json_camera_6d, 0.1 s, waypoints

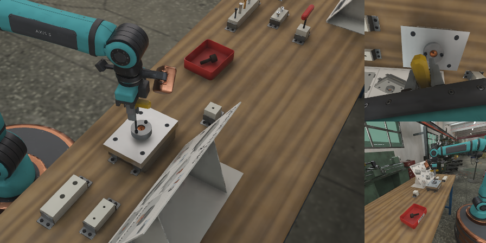R -131 -23 1224, -1 68 73, 24 -71 67, 17. Camera 1041, 2 -68 -73
{"arm": {"position": [-0.131, -0.023, 1.224], "rotation": [-0.971, -0.183, 0.154, 0.239, -0.706, 0.667], "gripper": 0.017}}

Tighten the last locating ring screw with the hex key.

{"arm": {"position": [-0.131, -0.021, 1.222], "rotation": [-0.848, 0.382, -0.368, -0.530, -0.630, 0.567], "gripper": 0.001}}
